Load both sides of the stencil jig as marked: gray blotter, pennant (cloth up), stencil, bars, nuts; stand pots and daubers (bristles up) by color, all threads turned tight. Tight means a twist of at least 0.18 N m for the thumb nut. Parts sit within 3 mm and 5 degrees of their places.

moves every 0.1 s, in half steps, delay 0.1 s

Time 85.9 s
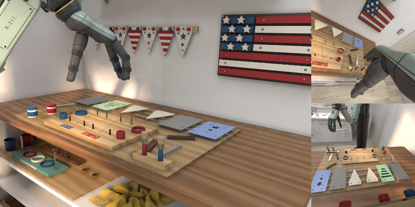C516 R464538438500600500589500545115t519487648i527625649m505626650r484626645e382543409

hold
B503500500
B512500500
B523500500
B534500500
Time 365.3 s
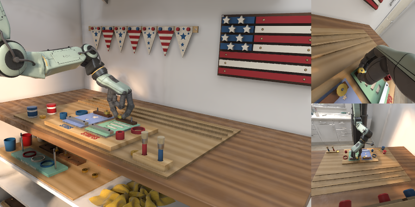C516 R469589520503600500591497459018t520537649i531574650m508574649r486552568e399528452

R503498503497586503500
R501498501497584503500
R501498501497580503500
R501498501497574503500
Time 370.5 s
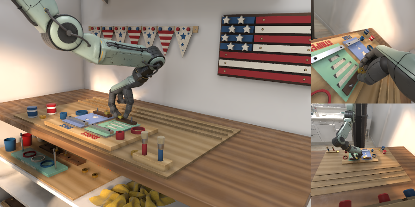C516 R470589520497600502406496534020t520535649i531575651m509575650r487548580e437508463

R500498500500502500500t500508498i499496498m499497498r500500498
R499500499499536499500t501513496i499493497m499495497r500500496
R499500499499560499500t501515496
R499498499500572500500i499493498m500494498r500500496
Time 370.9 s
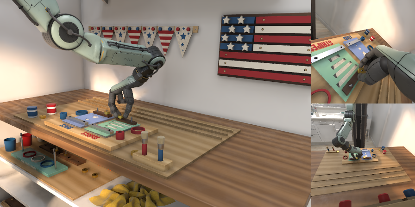C516 R470589520498600502415497553018t518537648i531573649m508574649r487548576e432514458

R499498499501578501500t504514496r500500497
R499500501500582500500r500500497
R499500501500584500500t506513497r500501497
R499500501501580499500
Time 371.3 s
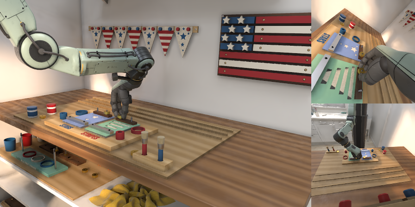C516 R470589520498600503461497592016t516538648i532572649m508574649r487549572e416525444

R499500501501576499500t507513497r500501497
R501500501501564499500t505507498i499497499m500496498r500500499
R501500501501538499500t501501500i500501500m500499500r500499501
R501500501500518500500t501500500m500500499
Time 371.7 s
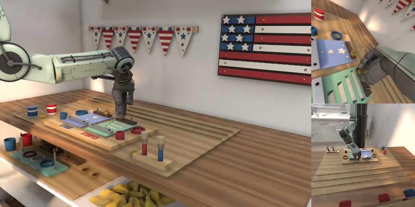C516 R470588520500600504505496600017t514537648i532573649m508574649r487549570e404530437

R500502500t502500500i500501500m500501500
Rt502500500m500502500
Rt502499500i500501500
Rt502497500i500504500m500504500
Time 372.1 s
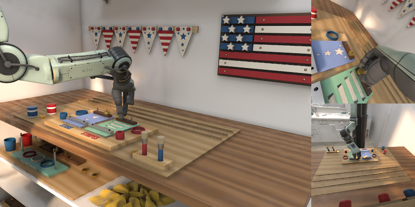C516 R470588520500600504508496600021t515536648i532574650m508576649r487549571e403531437

Rt501497500
Rt504500501i499500501m500500501r500500508
R500502500t504505501i499496501m500496501
R500504497499500499500i499495500r500500506
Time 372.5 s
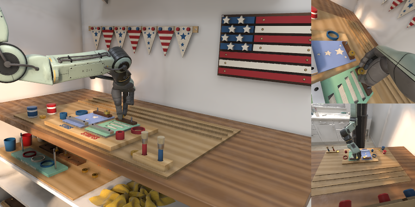C516 R470589520500600503508497600023t518535649i531576651m508577650r487548578e403531436

R499504499t501501500i499493500m500494500
Rt501504499i499496499m500498499
Rt502515496i499492497m500494497r500500498
Rt503526492i498488495m499490495r500500496
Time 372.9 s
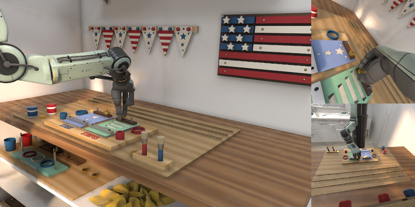C516 R470589520501600503508497600019t519536649i531573650m508574650r487548579e403531436

Rt504530489i498486494m499488494
R500502500500502500500i497486495r500500496
R500500500500518500500t503528490i497485495m500487495r500500497
R500500500500536500500r500500497
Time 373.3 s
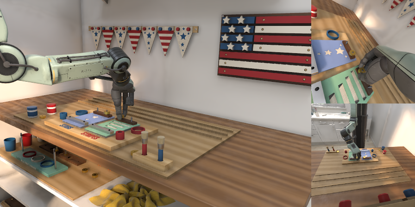C516 R469589520500600503513497599017t519538648i531573650m508575650r487548574e402531436

R500500500501544499500r500501497
R500500500501544499500
R501502499500542500500t507528490i498487495m499485493r500501497
R503500500499540499500
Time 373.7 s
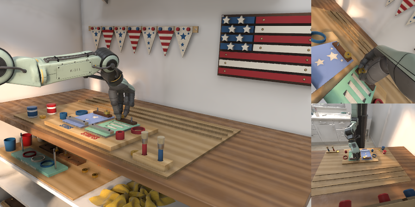C516 R469589520501600503544497590015t514539648i531570650m509576650r487549570e395532432

R501500499499538499500t510527490i497489496r500501498
R501500499500538500500
R501500499500538500500r499502499
R503500500500536500500t512526491i497489496m498484493
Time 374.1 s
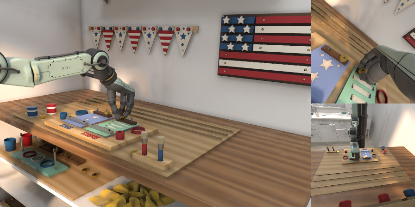C516 R469589520502600502568497574014t513540647i532570649m509576650r486551568e392533431

R504500499499526499500
Rt515526491
hold
hold
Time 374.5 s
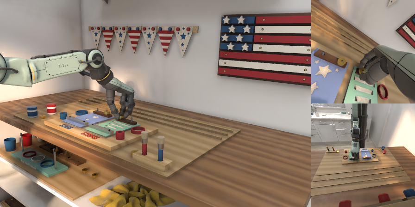C516 R469589520503600502575497566014t513540648i532569649m507575650r486552568e391533431

Rt509516496i498494498m500490497
R506498497500502500500t501503500i500499500m500498500
Rt499500500i500501500m500501500
Rt500500499
R503498497t501500499i499501499m500501499
Rt501500500i499501500
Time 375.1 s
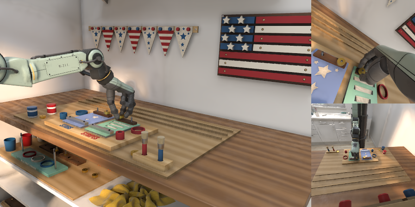C516 R469589520503600502576497565018t512538647i533572649m508577650r486552568e391533431

Rt500496500i499503500m500504500
Rt503492501i500509500m500506500r500498505
Rt505494501i499510500r501497508
Rt505497501i498507500m500501500r501497508
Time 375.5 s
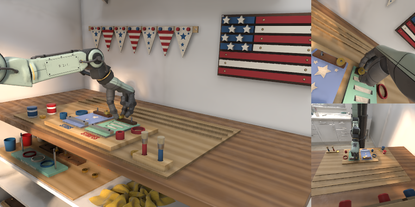C516 R469589520503600502576497565031t516531648i532580650m508583650r486550573e391533431

Rt503500500i499501500r500499506
R501500501t502506500i500496500m501497500r500500504
R503500500m501495500
Rt501505500i500496500m500495500
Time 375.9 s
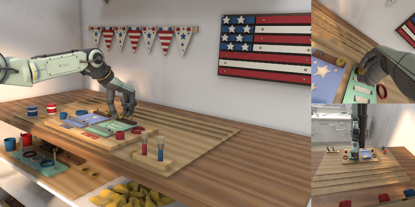C516 R470589520503600502576497565026t519535649i531580650m508580650r487549579e391533431

R501500499t501499500i500496500m500495500
Ri500496500m500495500
Rt500499500i500496500m500495500
Ri500498500m500495500
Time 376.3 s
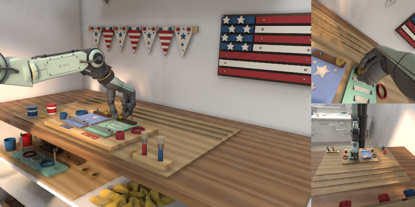C516 R470589520503600502576497565021t520534649i531575650m508573650r487549579e391533431

Rt500501500i499500500m500499500
R499502499500508500500t501511498i499496499m500496498r500500499
R499502499500522500500t502520494i498491497m499492495r500500496
R499500501500532500500t502524492i498488496m499488494
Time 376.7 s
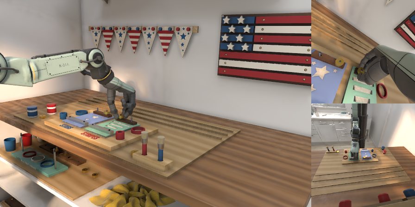C516 R470589520503600502581496559017t519537648i531574650m508572650r487549578e391533431

R499500501500534500500t503523492r500500496
R501500501500536500500t505524492i498487496m499487494r500500497
R500500500500540500500t507525491m499486494r500500497
R500498500500542500500t509526491r500501497
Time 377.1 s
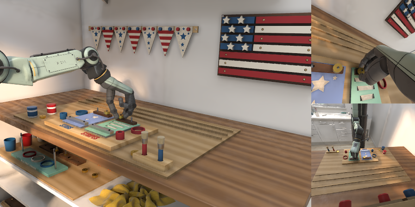C516 R470589520503600502594496535015t514538648i531573649m507571649r487549573e392532434

R501498501500544500500r500501497
R501500501500546500500t511525492i497487496r500501497
R501500501500548500500t513526492r500501497
R501498499497538500500
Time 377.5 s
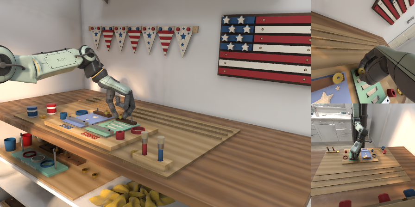C516 R470589521504600501600496502014t513538648i531571649m507572649r487550569e394531440

R501500499497520500500t513526491i498490496r500501498
R501500496
Rt515527491m500486494r500501499
hold
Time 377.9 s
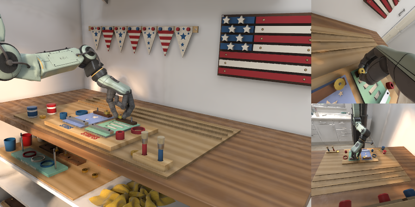C516 R470589520504600500600496493014t514538648i532571649m508572650r487551567e395531443

Rt507514496i498495498m500493497
R500498497t499500500i499500500m499500500r500499500
Rt499500500i500501500m499500500
R501498496t500499500m499500500
Ri500500499m500501500
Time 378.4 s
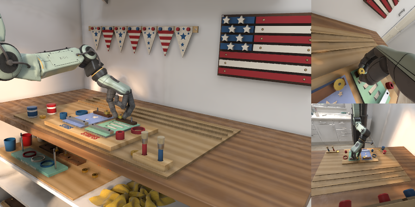C516 R470589520504600500600496493019t513535648i532573649m507573650r487551567e395531443

Rt501500500i500500499
Rt501497500i500504500m500505500r500500501
Rt503493500i500509501m500509500r500499506
Rt505494500i499509501r500499508
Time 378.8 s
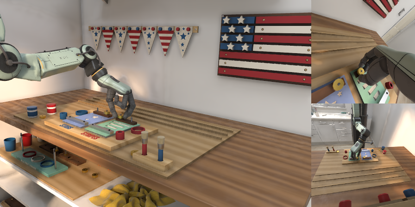C516 R470589520504600500600496493027t515532648i532578649m507578650r487550569e395531443

Rt504497500i499505500m501504499
R499498501i499501500m501501500r500499506
R492476503500496500500t501501500r500499505
R477452506500490500500
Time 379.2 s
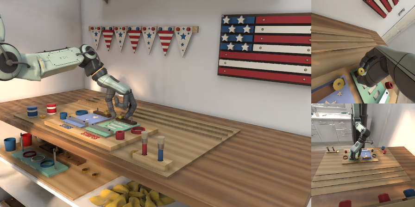C516 R469587520504600500600496494035t519529648i531583650m508583650r487549578e395531442

R448460514500478500500
R420482520500464500500
R404494524500458500500
R400500526500458503500
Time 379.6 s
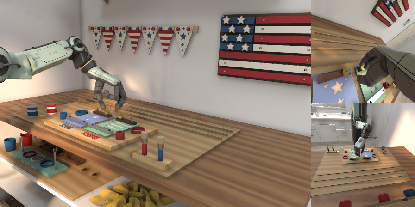C516 R453581524504600500598496517034t519530648i531582650m508583650r487549579e389532435

R401502527500456503500
R401502527501456501500
R401502524501458501500
R400502526500458503500
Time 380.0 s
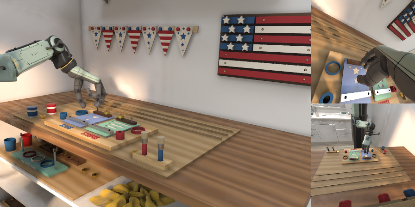C516 R432581530504600502588496548034t519530648i531582650m508583650r487549579e385533427

R401500527499456501500
R401500527499456501500
R401502527500456503500
R400502526500456503500
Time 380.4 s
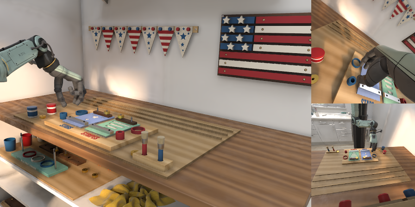C516 R410581535504600501568497574034t519530648i531582650m508583650r487549579e384533424

R400500526503456503500
R403502526503458503500
R410518524500460503500
R420534523499464501500
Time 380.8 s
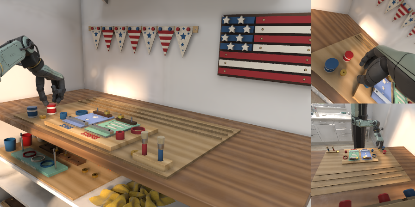C516 R389582540503600503541496591034t519530648i531582650m508583650r487549579e384533424

R451548514500478503500
R483556506
R497540500
hold
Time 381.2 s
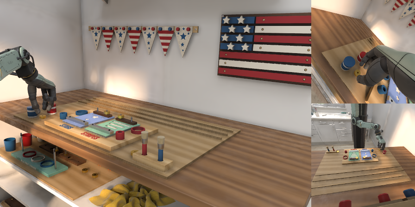C516 R382592542501600503532497595034t519530648i531582650m508583650r487549579e384533425

hold
hold
R499510501
R499520501
